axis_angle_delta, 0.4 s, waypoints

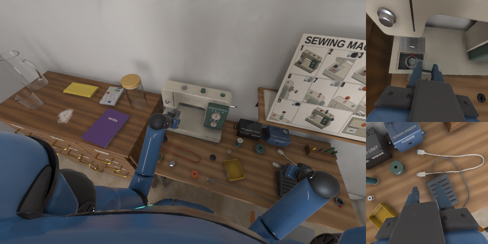R 388 -418 108, 47 -17 -87, -35 -94 0, 44. L 554 154 115, 63 -14 -77, -21 -98 1, 27. Base. Camera 102 15 757, 57 12 -81, 20 -98 0

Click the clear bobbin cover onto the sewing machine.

right position: 0.0 0.0 0.0
left position: 3.6 4.4 -1.1; rotation: 0.01 0.02 1.00 6.8; gripper: 2.4
base: 0.0 0.0 0.0
